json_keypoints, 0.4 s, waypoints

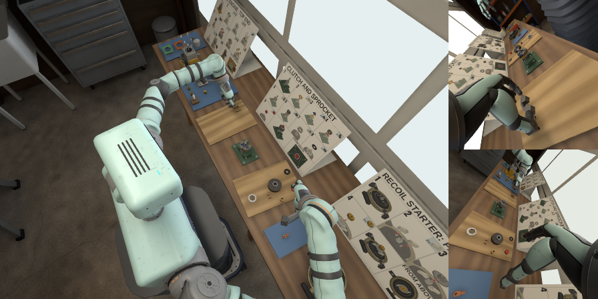R 416 -119 1129, 0 0 -100, 47 88 0, 81, tips 13 -10 103, 18 89 104, 3 90 105. L 449 462 979, 0 0 -100, -18 98 0, 25, tips 13 -14 91, 13 -65 92, 5 -38 53. Base. Camera 141 -257 1950, 16 45 -88, 90 -44 -6
{"right": {"points": [416.6, -118.8, 1248.5, 392.8, -163.2, 1128.5, 440.0, -74.4, 1128.5], "thumb": [12.7, -10.4, 103.3], "index": [17.8, 89.0, 104.3], "middle": [3.4, 89.6, 105.3]}, "left": {"points": [449.1, 461.6, 1098.5, 445.0, 483.9, 978.6, 453.2, 440.0, 978.5], "thumb": [13.3, -13.8, 90.9], "index": [13.2, -64.5, 92.0], "middle": [5.4, -37.5, 53.2]}, "base": [0.0, 0.0, 0.000]}

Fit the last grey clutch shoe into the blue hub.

{"right": {"points": [416.3, -119.3, 1248.5, 392.5, -163.5, 1128.5, 439.7, -74.7, 1128.6], "thumb": [12.6, -10.3, 103.3]}, "left": {"points": [442.2, 375.1, 1130.0, 438.2, 388.3, 1009.9, 447.3, 360.5, 1010.1], "thumb": [13.6, -20.3, 88.9], "index": [14.4, -55.5, 89.0], "middle": [5.5, -37.1, 53.5]}, "base": [-0.1, 0.0, 0.000]}
